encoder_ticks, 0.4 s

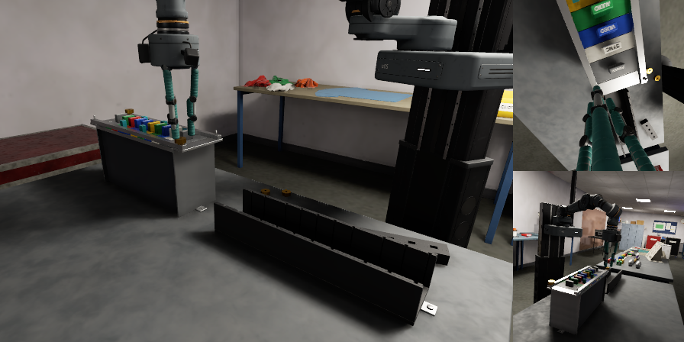R joints 16 -19 67 46 -22 79 16, 715 -18 226, -1 0 -100, -58 -81 0, 31. Torso joints 887. Base. Camera 820 714 408, -34 -87 -36, -93 36 2
2227,1837,2814,2576,1795,2942,2232,31,887,0,0,2048

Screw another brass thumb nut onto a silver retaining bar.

2217,1848,2793,2569,1779,2979,2219,31,887,0,0,2048
